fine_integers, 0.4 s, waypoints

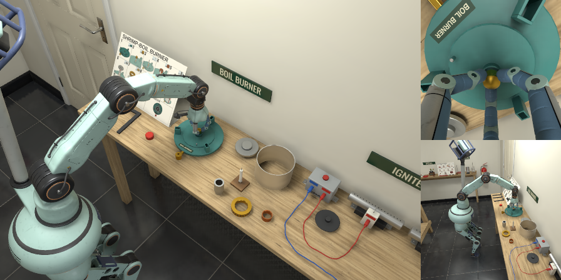R 594 -31 60, 0 -1 -100, 82 57 -1, 17, tips 0 -15 145, 14 10 145, -15 9 146. Base. Camera -105 -920 1330, 42 49 -76, 76 -66 0
59402,-3148,5951,14489,27849,-159,1724,0,-1496,14524,1385,967,14541,-1543,929,14578,0,0,0

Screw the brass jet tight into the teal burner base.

59400,-3116,5860,25150,18693,-163,254,0,681,13235,-1523,-633,12445,1424,-807,12386,0,2,0
